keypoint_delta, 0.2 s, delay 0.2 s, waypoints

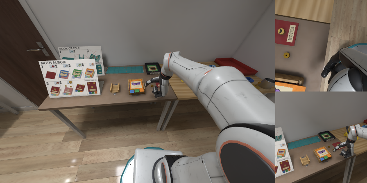R 96 472 505, -65 67 36, 67 73 -13, 39, tips 22 23 173, 22 104 165, 9 62 105, -14 57 94, -30 56 84. Base. Camera 594, 0 70 71, 100 0 0

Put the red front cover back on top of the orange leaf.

R511484515539561466537523474t501511481i502493492m500500500r500500499l500500500 B500500500
